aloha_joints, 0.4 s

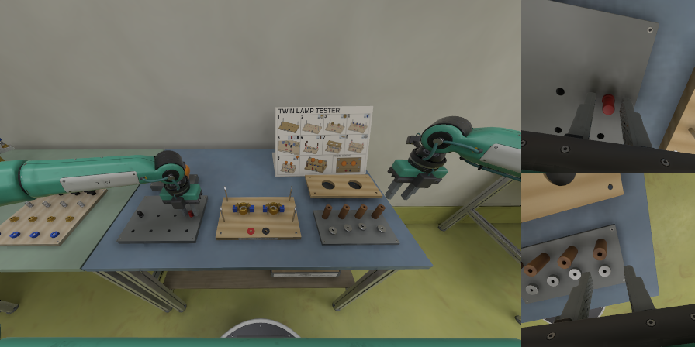R joints 124 74 -123 114 -82 86 -139, 491 -423 141, -1 0 -100, -6 -100 0, 38. L joints 96 54 -108 118 -93 77 -116, 500 248 38, 0 0 -100, 1 -100 0, 30. Torso joints 554. Base. Head 0 42. Camera 138 0 552, 74 0 -67, 0 -100 0
[1.670, 0.944, -1.880, 2.059, -1.629, 1.341, -2.017, 0.27, 2.161, 1.287, -2.155, 1.988, -1.434, 1.501, -2.432, 0.35, 0.554, 0.000, 0.000, 0.000, 0.001, 0.735]

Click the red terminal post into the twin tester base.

[1.667, 0.942, -1.881, 2.058, -1.632, 1.339, -2.016, 0.00, 2.161, 1.287, -2.155, 1.988, -1.434, 1.501, -2.432, 0.35, 0.554, 0.000, 0.000, 0.000, -0.002, 0.734]
